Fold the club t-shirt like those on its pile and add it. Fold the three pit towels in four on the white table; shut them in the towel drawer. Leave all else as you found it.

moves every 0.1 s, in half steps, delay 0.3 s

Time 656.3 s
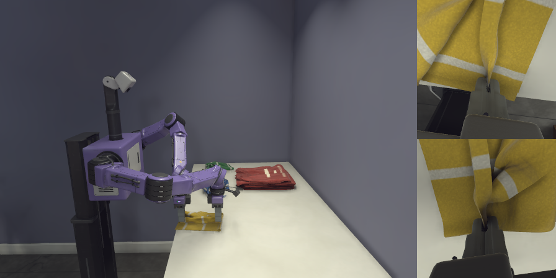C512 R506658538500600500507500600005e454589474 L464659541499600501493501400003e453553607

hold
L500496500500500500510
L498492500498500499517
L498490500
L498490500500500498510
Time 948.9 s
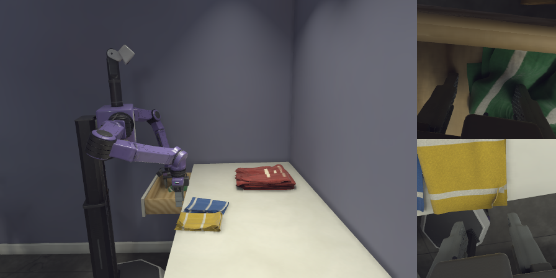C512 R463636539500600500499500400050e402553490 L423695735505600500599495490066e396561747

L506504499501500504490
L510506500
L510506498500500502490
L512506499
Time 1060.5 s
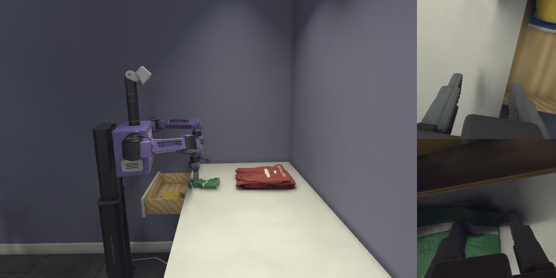C512 R474663681500600496502504600054e470581603 L476631729503598479400503501057e393577760

R500504492500500502483
R500504490
R500506490502500500492
R501506487
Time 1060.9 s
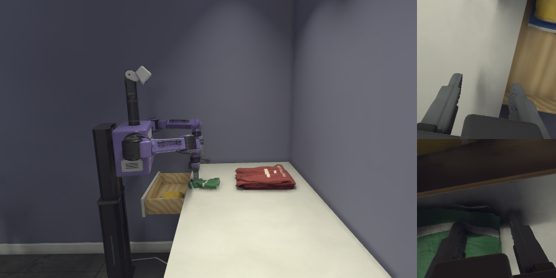C512 R474663681500600496502504600054e470581603 L476631729503598479400503501057e393577760

R501506487500500500492
R501506487
R501506487500500500493
R501506487
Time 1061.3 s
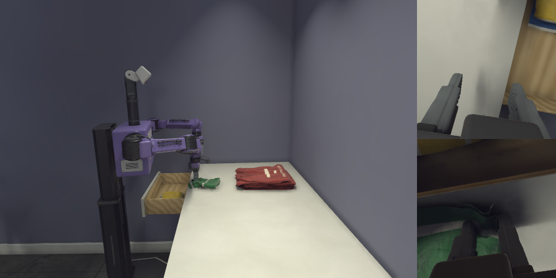C512 R474663679500600497502503600028e471581601 L476631729503598479400503501057e393577760

R499506488500500500494
R501506487
R501508485500500500495
R501508487500500500495
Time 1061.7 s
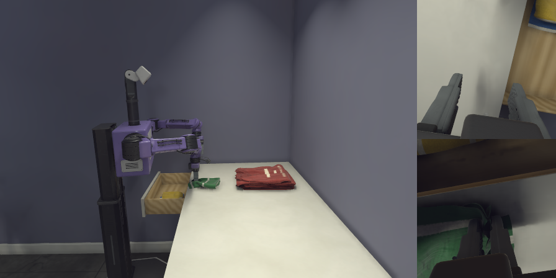C512 R474663677500600496502504600014e472580600 L476631729503598479400503501057e393577760

R500510490
hold
hold
hold
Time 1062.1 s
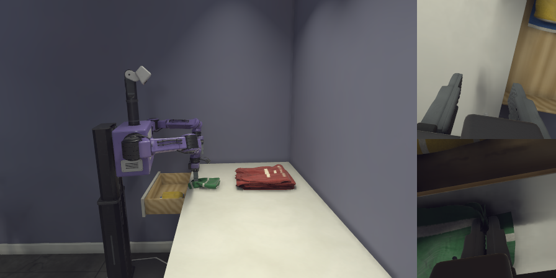C512 R474662676500600497502503600007e472579598 L476631729503598479400503501057e393577760

R501496494500502502500
R501480494502504501500e508492482
R500462490504508501500
R500448490506512501500
R499444488504522499500
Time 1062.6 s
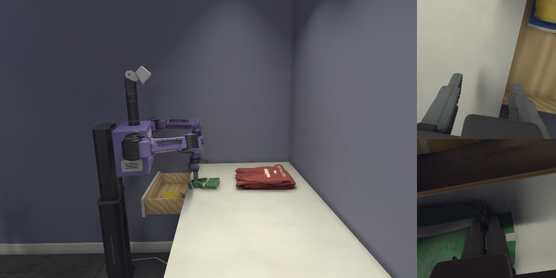C512 R474662675500600497502503600006e473579598 L476631729503598479400503501057e393577760

R499450486502534500500
R498456482500542500490
R501458477500546500500e505460478
R502456473500548500500e506460472
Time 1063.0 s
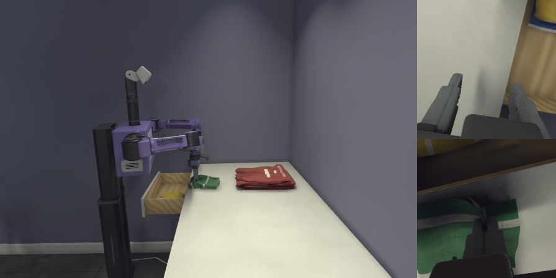C512 R474655673500600500509500600004e475574594 L476631729503598479400503501057e393577760

R501454471500548500500
R501456469500548502500
R502458467500548502500
R502462467500546500500
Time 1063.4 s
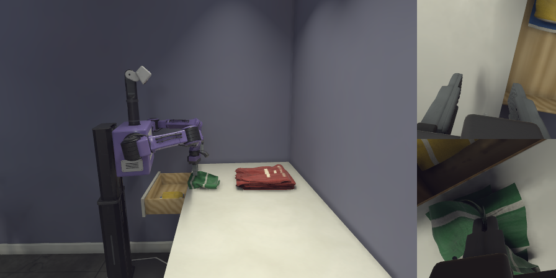C512 R474648671500600500530500595004e476567590 L476631729503598479400503501057e393577760

R502466467500546500500
R501472469498546500500e496464474
R501474469498548500500e496468474
R501478469498548500500
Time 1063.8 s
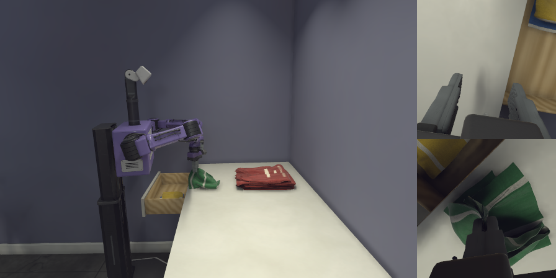C512 R474641665500600500555500583004e476559585 L476631729503598479400503501057e393577760

R503478468500548500500
R500480467500548500500
R502480467500548500500
R502482465500546500500
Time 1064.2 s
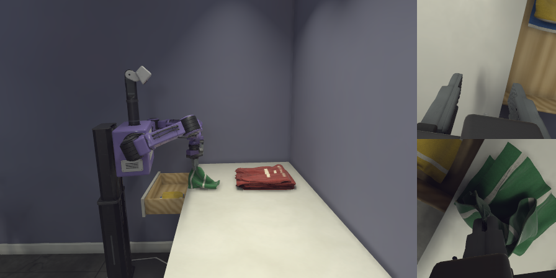C512 R475636660500600500578500563004e475553580 L476631729503598479400503501057e393577760

R502482465500546502500e491470471
R502484465500546500500e491472469
R501486463500546500500
R501488469498538500500
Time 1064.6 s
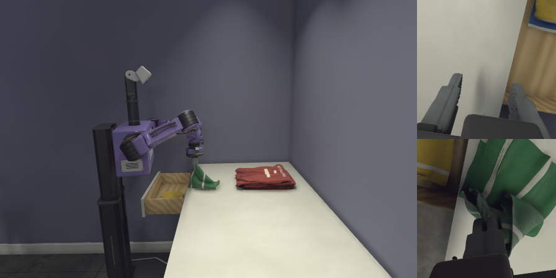C512 R475633654500600500592500539004e473546576 L476631729503598479400503501057e393577760

R501492477500528500500
R501496487500516500500
R501498494500508500500
hold
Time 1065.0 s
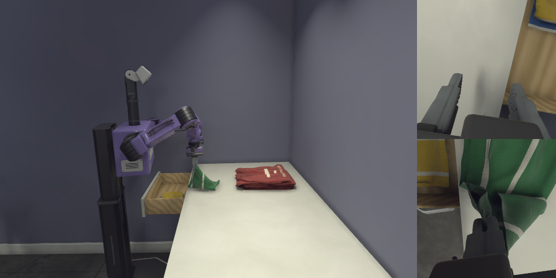C512 R475630649501600500599499517004e472541571 L476631729503598479400503501057e393577760

hold
hold
R500500492500508502500
R502500483500518502500
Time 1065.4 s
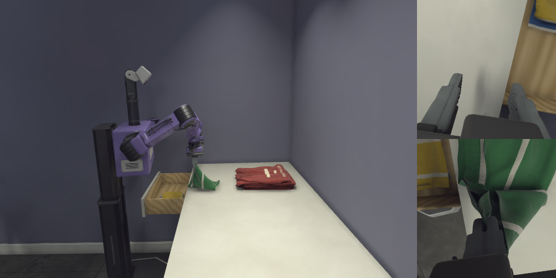C512 R475629647500600500600500507004e471540570 L476631729503598479400503501057e393577760

R501500471500530502500
R503502462500540502500
R502502458500544502500e490484467
R502504458501546504500e492486465
R502504458501548504500e490486467
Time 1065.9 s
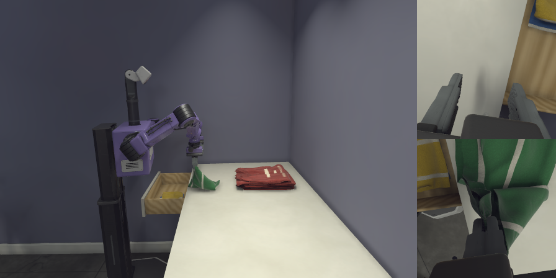C512 R476630644499600500600501499004e470539568 L476631729503598479400503501057e393577760

R502504458501548504500e488484468
R502506456499548504500
R502506458501546504500
R500508459501546504500
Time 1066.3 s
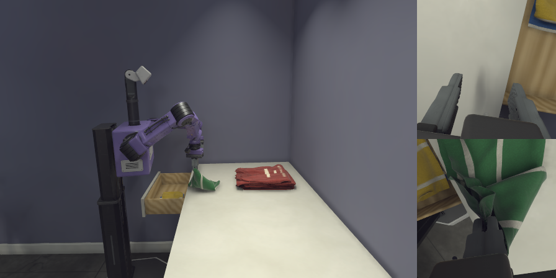C512 R476630638498600501597502476004e469536563 L476631729503598479400503501057e393577760

R501508461500546502500
R501510461503546503500
R500512459505546505500e487494462
R502516456507546504500e489500455
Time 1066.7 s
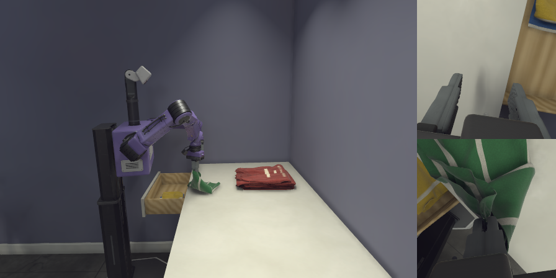C512 R476631631497600502587504451004e466533558 L476631729503598479400503501057e393577760

R501522454508546506500
R501526454508546506500
R502530456510546506500
R502532458509546504500
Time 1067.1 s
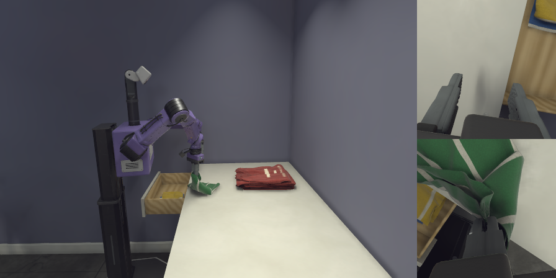C512 R477633624495600506568508428004e464532552 L476631729503598479400503501057e393577760

R501534461509546504500
R502534465510546506500
R500536467510544506500e496506474
R502540467514542505500
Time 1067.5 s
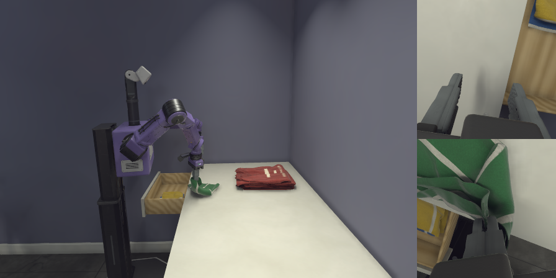C512 R477638616495599513547514413004e462532546 L476631729503598479400503501057e393577760

R499546463517538504500
R499552463521536503500
R498556466523532503500
R498548474523528503500
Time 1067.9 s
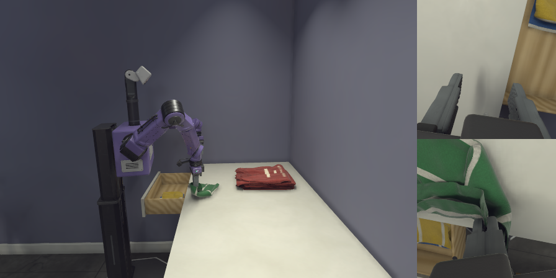C512 R477644611496598520522520405004e461533541 L476631729503598479400503501057e393577760

R498536484519520502500
R500522492
R499510496504506499500
hold
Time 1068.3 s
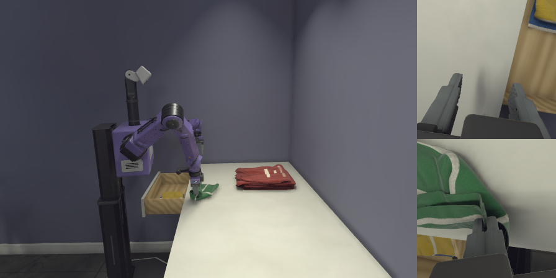C512 R477653605499594533504533406004e461536536 L476631729503598479400503501057e393577760

hold
hold
hold
L499500480
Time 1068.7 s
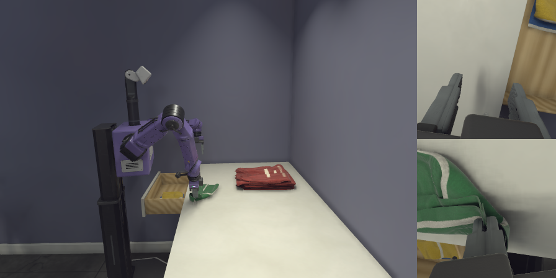C512 R477656604501593537499537407004e462537536 L476631729503598479400503501057e393577760

L498502457502500501497
L499504426
L498508406503500503500
L499512393503502503500
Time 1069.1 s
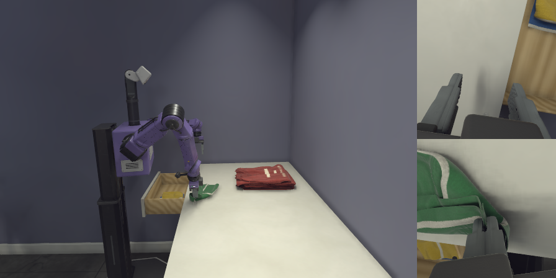C512 R477656604501593537499537407004e462536537 L476631729503598479400503501057e393577760

L498514389505502503500
L496518390505502503500
L496520390505500503500e569528486
Re499508488 L494526390505500503500e573532480
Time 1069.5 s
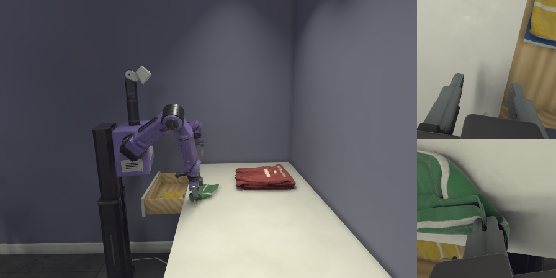C512 R477656604501593537499537407004e462536537 L476632715501598481400502501054e399579760

L495532392506500501497e574536476
L493540395508500500497
L490544399508500500500
L491538418506500499500
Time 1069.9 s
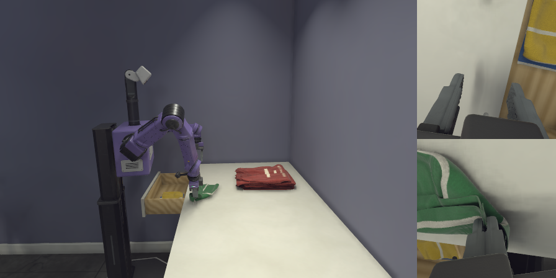C512 R477656604501593537499537407004e462537537 L476636696499599484400500502054e410583757

L494530440504500499500
L496518466
hold
hold
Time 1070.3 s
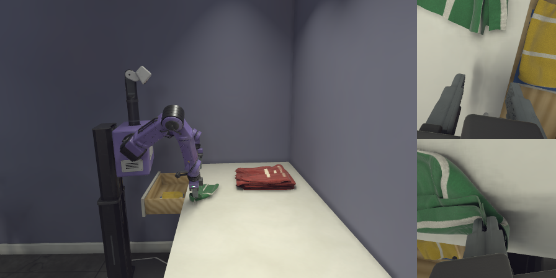C512 R477656604501593537499537407004e462537536 L474642680499599489400499502051e423588752

hold
hold
L494508491504498499500
L489516478506494499493
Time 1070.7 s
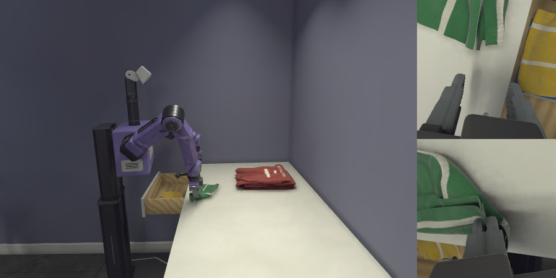C512 R477656604501593537499537407004e462537536 L474645675499599489400500502051e426590750

L481528463509490496500e528518479
L476538452511488495496e536526471
L477548448513486495500e544532461
L482552451513488495500e545532456
L489548462510492498500e535528465
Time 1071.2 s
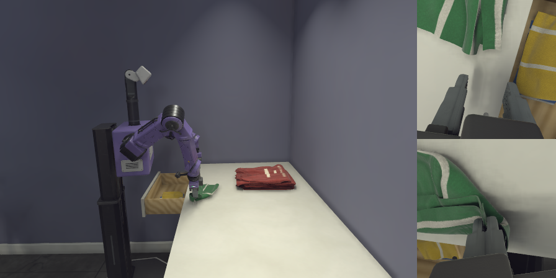C512 R477656604501593537499537407004e462537536 L472647673501600492400500499044e429591749

L494538475e521522475
L499524486502498500500
hold
R500500500 L500504498
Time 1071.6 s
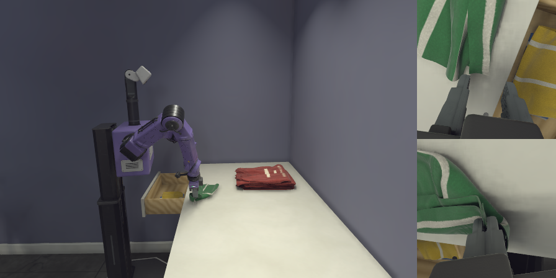C512 R477656604501593537499537407004e462537536 L469654665503600499400503493040e436596742

hold
hold
hold
hold
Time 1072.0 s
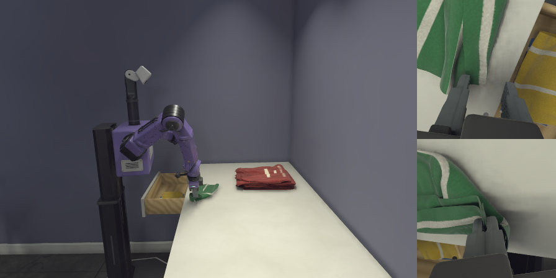C512 R477656604501593537499537407004e462537536 L469658663503600501400503491040e437598740

L500500500
L500506498
L501512498
L501518496
L499520496
L499520496
L499518496
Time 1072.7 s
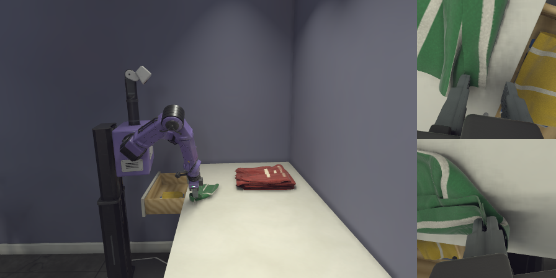C512 R477656604501593537499537407004e462537536 L469659663503600501400503491040e437598740

L500514498
hold
hold
hold
